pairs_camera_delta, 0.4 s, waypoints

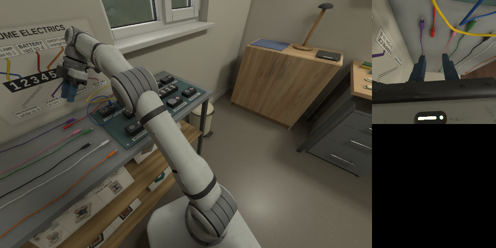R -482 -110 549, -39 89 22, 85 44 -28, 30. Base. Camera 1245, 0 -70 -71

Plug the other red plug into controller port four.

position x=-14 y=+64 z=+51 rotation rx=-10.4 ry=+6.1 rz=+5.4 | base forward=+0 left=+0 turn_left=+0.0
